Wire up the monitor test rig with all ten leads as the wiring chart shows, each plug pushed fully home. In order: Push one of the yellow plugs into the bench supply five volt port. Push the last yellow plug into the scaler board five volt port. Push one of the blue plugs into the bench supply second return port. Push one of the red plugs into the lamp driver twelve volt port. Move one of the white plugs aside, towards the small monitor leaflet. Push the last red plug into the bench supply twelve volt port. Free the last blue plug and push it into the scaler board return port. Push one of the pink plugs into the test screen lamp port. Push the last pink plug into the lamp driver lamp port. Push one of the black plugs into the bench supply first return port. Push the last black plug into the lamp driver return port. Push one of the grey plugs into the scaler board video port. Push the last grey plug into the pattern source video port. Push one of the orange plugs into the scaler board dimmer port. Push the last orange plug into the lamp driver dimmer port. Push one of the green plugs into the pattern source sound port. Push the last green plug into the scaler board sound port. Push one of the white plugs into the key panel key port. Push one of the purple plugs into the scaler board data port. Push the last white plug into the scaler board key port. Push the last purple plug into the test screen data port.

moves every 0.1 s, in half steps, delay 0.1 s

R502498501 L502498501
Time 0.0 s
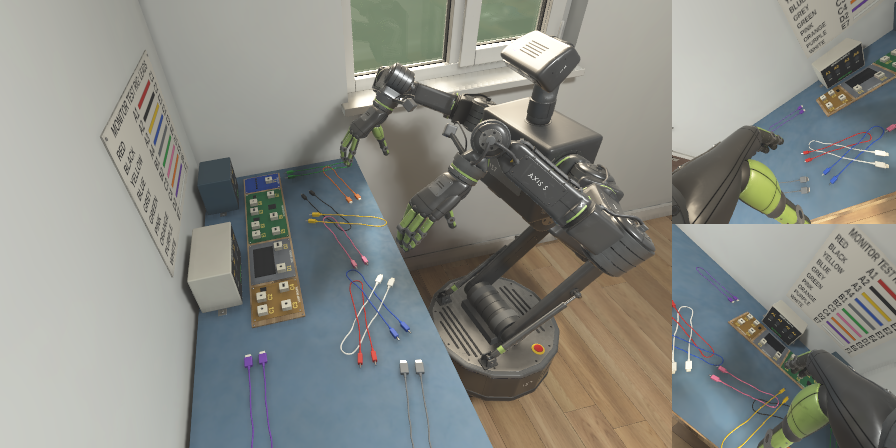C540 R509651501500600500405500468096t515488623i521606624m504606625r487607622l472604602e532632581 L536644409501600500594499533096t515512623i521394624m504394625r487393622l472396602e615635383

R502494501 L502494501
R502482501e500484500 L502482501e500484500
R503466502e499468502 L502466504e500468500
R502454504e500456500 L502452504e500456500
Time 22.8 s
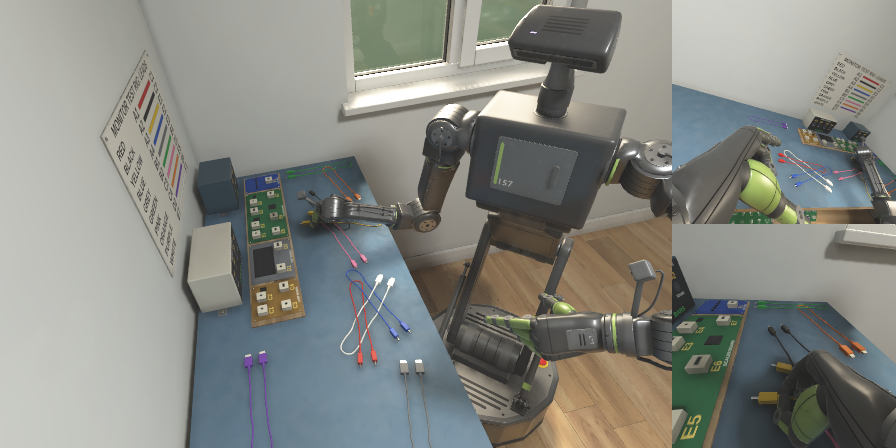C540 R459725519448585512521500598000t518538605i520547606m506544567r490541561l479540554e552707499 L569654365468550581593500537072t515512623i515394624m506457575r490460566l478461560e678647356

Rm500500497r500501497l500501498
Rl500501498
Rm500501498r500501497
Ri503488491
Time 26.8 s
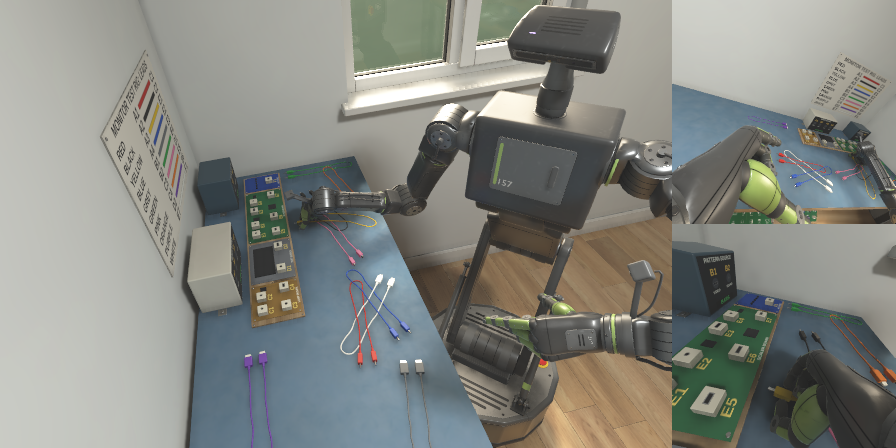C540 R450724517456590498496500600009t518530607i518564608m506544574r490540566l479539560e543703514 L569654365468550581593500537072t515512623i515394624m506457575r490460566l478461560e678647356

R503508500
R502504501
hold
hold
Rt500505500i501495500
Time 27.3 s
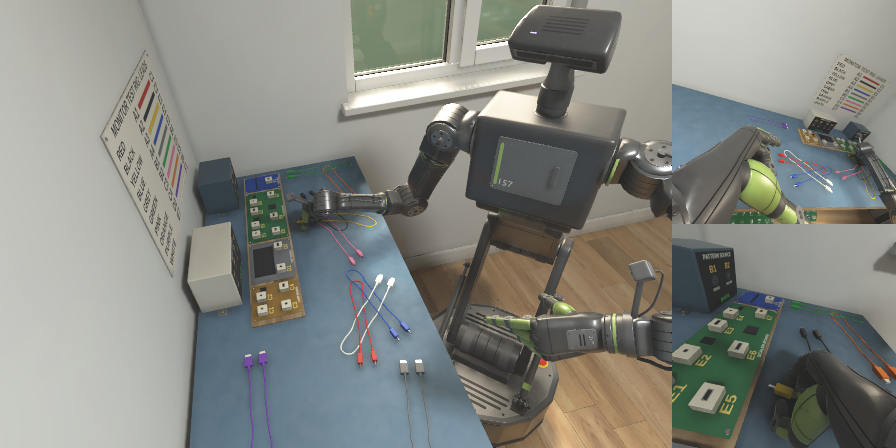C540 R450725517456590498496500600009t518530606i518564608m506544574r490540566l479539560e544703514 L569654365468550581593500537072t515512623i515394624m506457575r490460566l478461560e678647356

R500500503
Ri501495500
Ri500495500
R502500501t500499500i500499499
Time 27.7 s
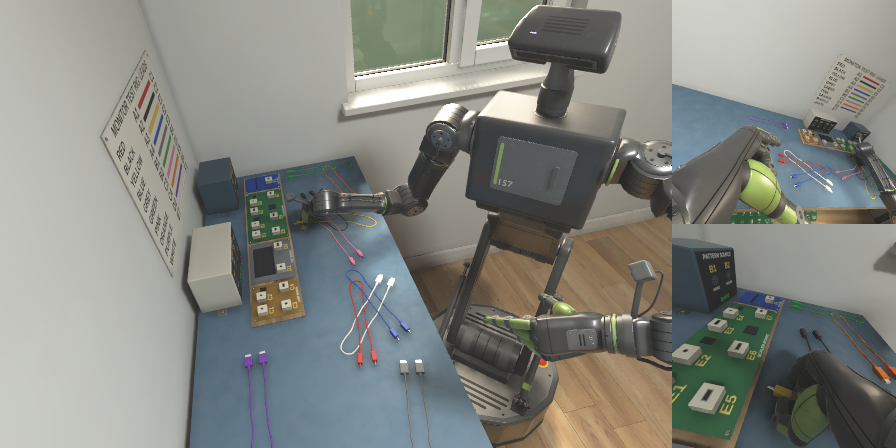C540 R450725517456590498496500600003t518534606i518560608m506544574r490540566l479539560e544703514 L569654365468550581593500537072t515512623i515394624m506457575r490460566l478461560e678647356

Rt500502498i501495497m500500499r500500498l500500499
Rt501508495i502490494m500500497r500500497l501500497
hold
Rt500504498i501496498m500500497r500500497l501501497
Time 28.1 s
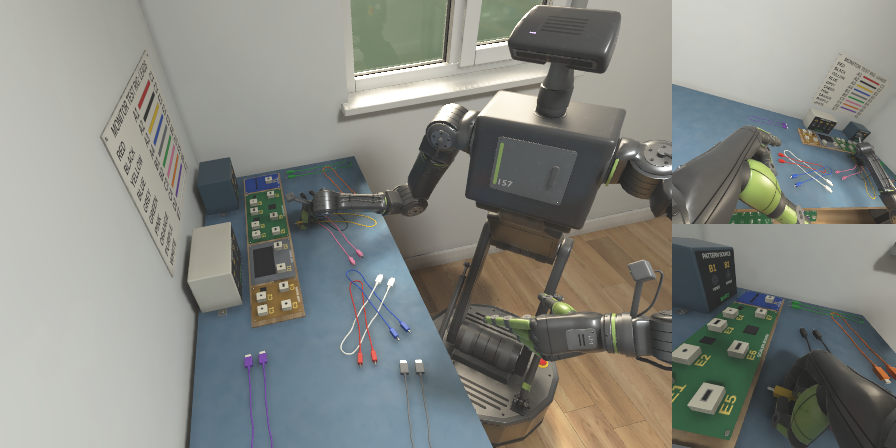C540 R450725517456590498496500600001t518534605i519557607m506544572r490540564l479539558e544703514 L569654365468550581593500537072t515512623i515394624m506457575r490460566l478461560e678647356

Rm500500497r500500497
Rm500500497r500500497l500500498
Rt500506498i501493497m500500497r500500497l500500498
hold
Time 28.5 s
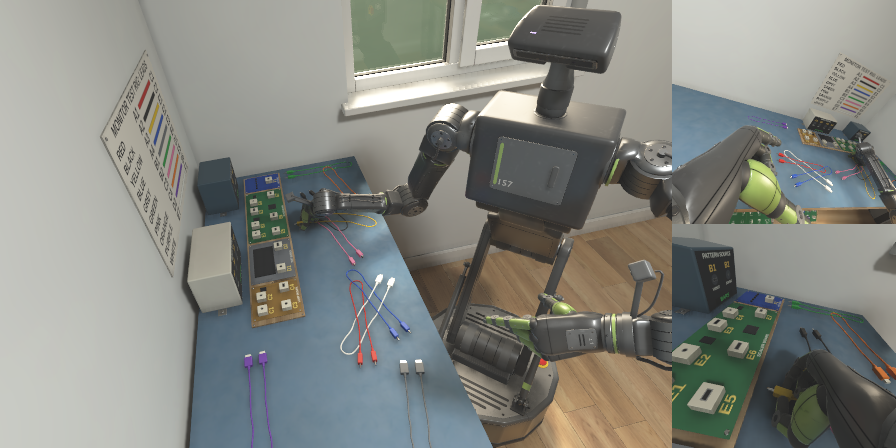C540 R450725517456590498496500600001t518535605i519558607m507544568r490540561l479540555e544703514 L569654365468550581593500537072t515512623i515394624m506457575r490460566l478461560e678647356

Rm500500497r500501497l500501498
hold
Rm500500497r500501498l500501498
hold
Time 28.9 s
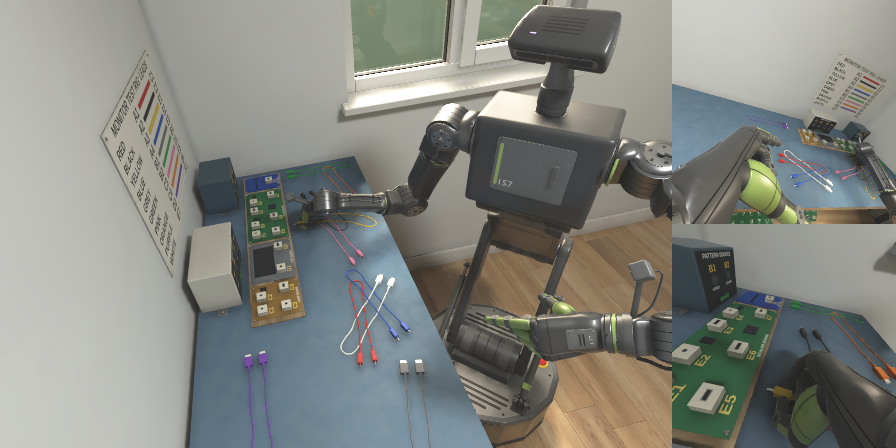C540 R450725517456590498496500600001t518534606i519557608m507544565r490541558l478541553e544703514 L569654365468550581593500537072t515512623i515394624m506457575r490460566l478461560e678647356

hold
R500474500t501509496i501491495m500501499r500501499
R501448498t501510495i502490494
R506428482498498503500t501511495i502489494r500501499e480494503
R515422462497496505500r500501499e481494496
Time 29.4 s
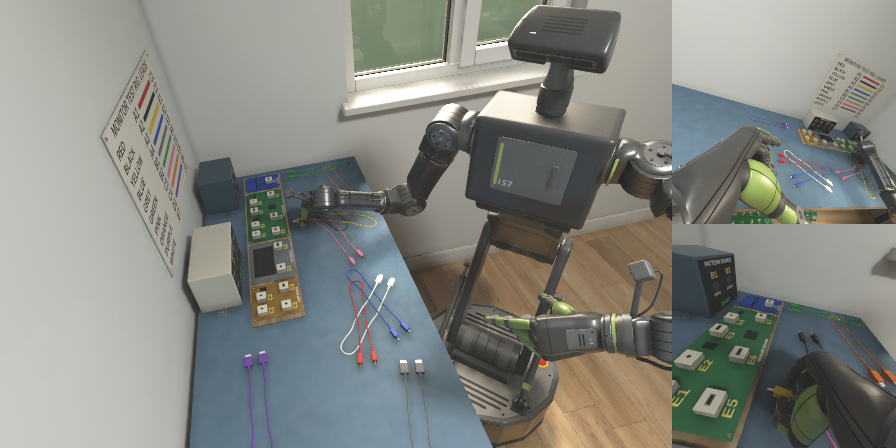C540 R450720517456590498496500600001t518535606i519557608m507545563r490542557l478541551e542702514 L569654365468550581593500537072t515512623i515394624m506457575r490460566l478461560e678647356

R525430434498494506500t501512494i500488493e486500482
R527448414500494507500t502514493i501486491e492510453
R515462403499492509500t502516491i501484489e497518414
R497466400497492510500t503518489i503482487r499501500e498516388
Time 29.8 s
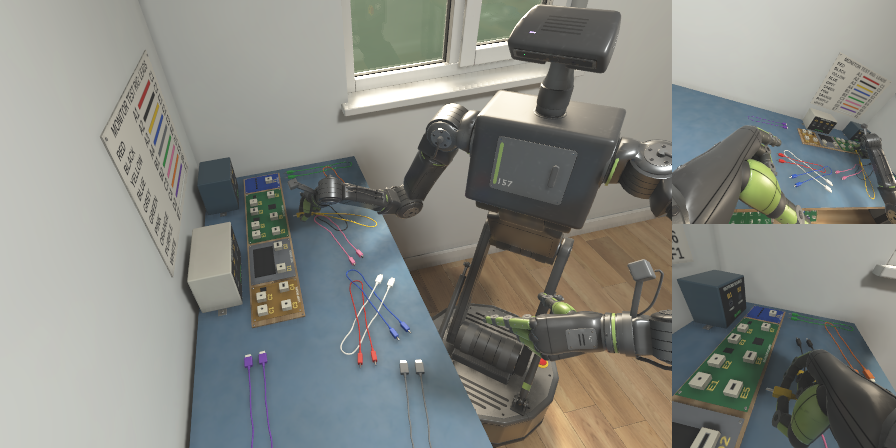C540 R454705501451587495491501600001t518535606i519557608m507545563r490542556l478541551e539704504 L569654365468550581593500537072t515512623i515394624m506457575r490460566l478461560e678647356

R468470406497492510500i504482488l500501499e484504391
R440476418499492512500t502514492i503486491m500501499r500501499e470490400
R420480433499490512500t501511495i502489494e457480426
R411484442497490510500t501512494i503488493e448474453
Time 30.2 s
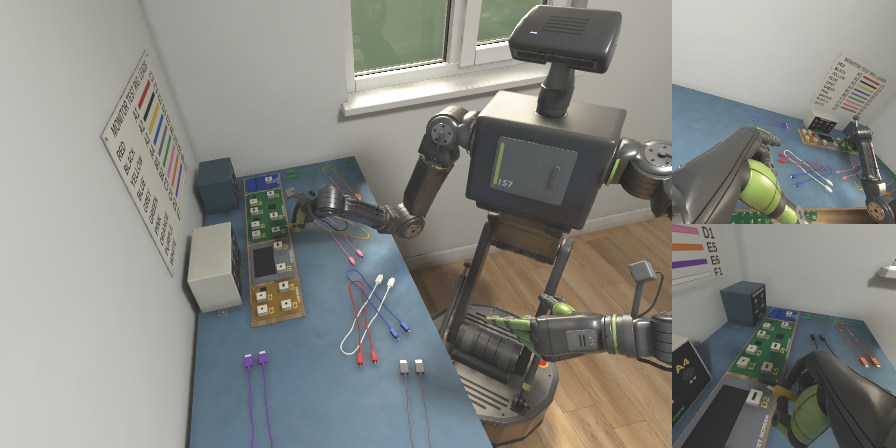C540 R445699482445583491485501599002t519535606i518557608m507545562r490543556l478542550e533702483 L569654365468550581593500537072t515512623i515394624m506457575r490460566l478461560e678647356

R407494448497492510500t501514492i503486491e444470468
R409508452497494510500t501516491i501484489m500499501e450470474
R423534463499494509500t502518489i499482487
R440554474500496507500t504520487i503480485
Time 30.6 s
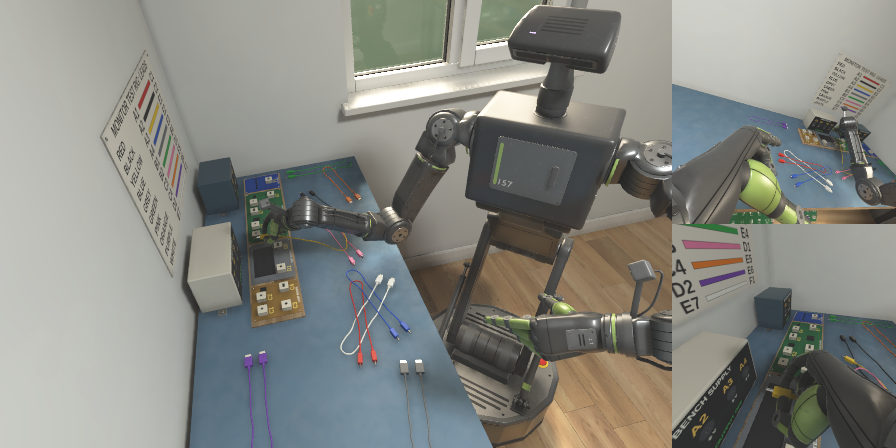C540 R425699470440579488480500598001t517535606i520557609m507545562r490543555l478542550e523696477 L569654365468550581593500537072t515512623i515394624m506457575r490460566l478461560e678647356

R458560487t505522485i504478483
R473552496499498502500
R489530502
hold
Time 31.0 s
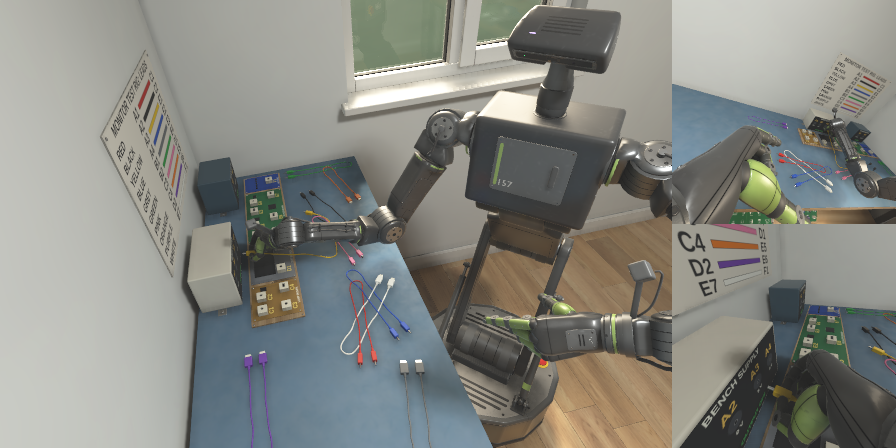C540 R417711467439578487478500598001t518535607i519557609m507545563r490543555l478542550e521695477 L569654365468550581593500537072t515512623i515394624m506457575r490460566l478461560e678647356

Rt503521486i505480485
R502498501t502517489i503483488m500501499
Rt502513493i503487492m500501498r499501499l500500499
R497494500501500491500t501511494i502489493m500500499
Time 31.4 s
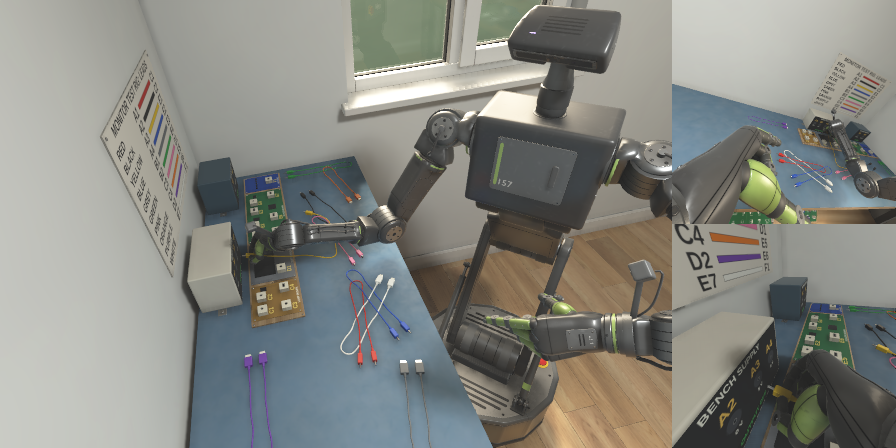C540 R417711468439578486478500598001t518535607i519557609m507545562r490543555l478542550e521695477 L569654365468550581593500537072t515512623i515394624m506457575r490460566l478461560e678647356

R493488503503498482500l501500500
R488484504506498475500m500500501r500499501l501500501
R488482504507498473500
R489484502506498475500
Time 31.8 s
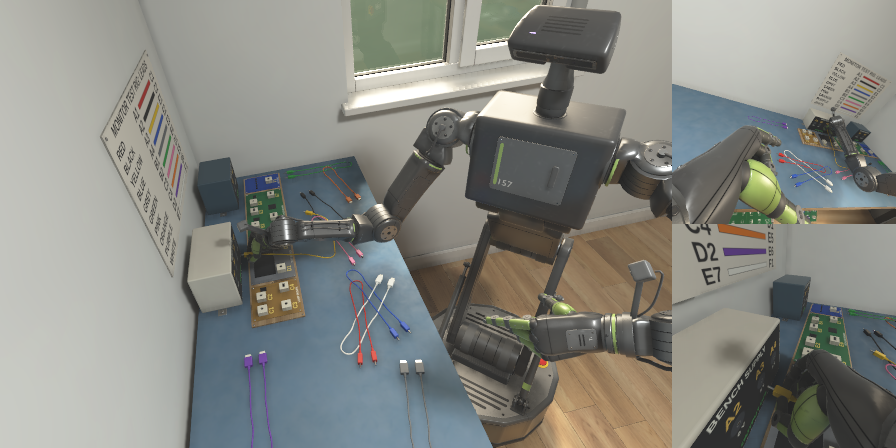C540 R415709468450586488477500597002t519535607i518557608m507545562r490543555l478542550e514689474 L569654365468550581593500537072t515512623i515394624m506457575r490460566l478461560e678647356

R493488503504498481500
R499492502503498490500
hold
hold
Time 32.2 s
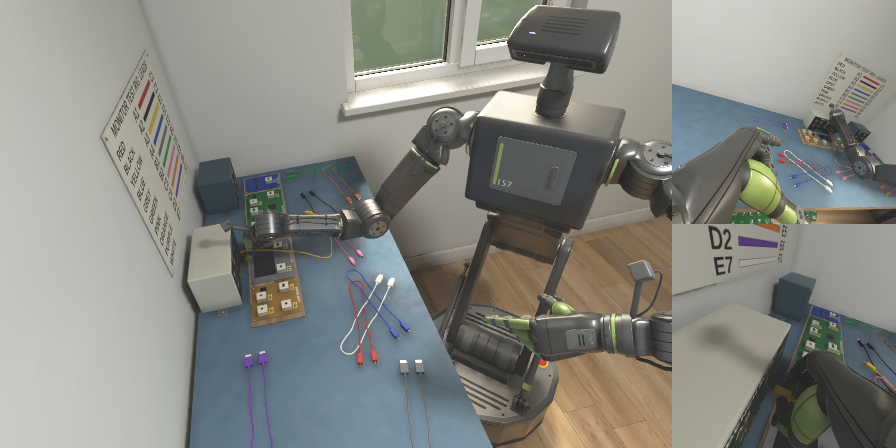C540 R414708468461591490476500597002t519535607i518557608m507546562r490543556l478542550e510686472 L569654365468550581593500537072t515512623i515394624m506457575r490460566l478461560e678647356

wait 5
Rt501510494i502490494
R502498501t501509495i502491495
R499498502t501508495
Rt500508496i501492496
